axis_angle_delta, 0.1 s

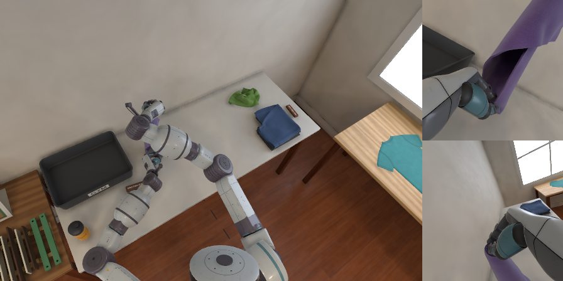R 1012 -118 484, 82 -8 -57, -9 -100 1, 0, tips 22 47 153, 30 64 155, 6 58 154. L 939 -98 88, 37 -77 -52, -90 -44 0, 0, tips 23 -45 154, 34 -61 155, 7 -59 153. Base. Camera 142 183 1546, 41 -36 -84, -55 -83 8

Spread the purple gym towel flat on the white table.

right position: 1.5 -0.7 -0.1; rotation: 0.14 0.71 0.69 2.2; gripper: 0.0; thumb: 0.3 2.7 -1.1; index: -0.1 -1.9 -0.8; middle: 0.1 -0.6 -0.4
left position: -3.1 -0.3 0.9; rotation: 0.76 0.36 0.53 1.9; gripper: 0.1; thumb: 0.1 -3.0 -1.2; index: -0.6 1.8 -0.8; middle: 0.0 0.6 -0.3
base: 0.0 0.0 0.0
